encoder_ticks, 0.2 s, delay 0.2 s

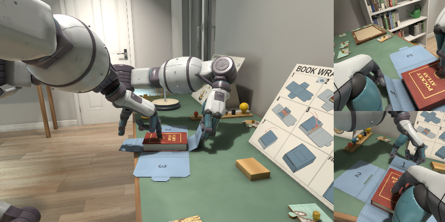R joints 146 32 -113 123 -119 58 -71, 654 73 854, -10 31 -95, 100 2 -10, 75, tips 21 -7 153, 21 122 154, 9 55 93. L joints 115 20 -67 50 109 -96 -56, 865 73 834, -32 3 -95, 6 100 1, 26, tips 24 -26 133, 24 -91 136, 8 -55 93. Torso joints 271. Base. Camera 749 -667 1145, 0 96 -28, 100 -1 -3
3710,2407,766,3451,695,2706,1244,75,21,-7,153,21,122,154,9,55,93,3353,2277,1289,2614,3294,961,1407,26,24,-26,133,24,-91,136,8,-55,93,271,0,0,2048

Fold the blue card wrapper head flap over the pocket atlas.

3701,2402,762,3430,738,2691,1215,73,21,-7,154,22,118,156,9,54,92,3336,2350,1299,2746,3312,989,1472,26,24,-26,134,24,-91,135,8,-54,94,271,0,0,2048
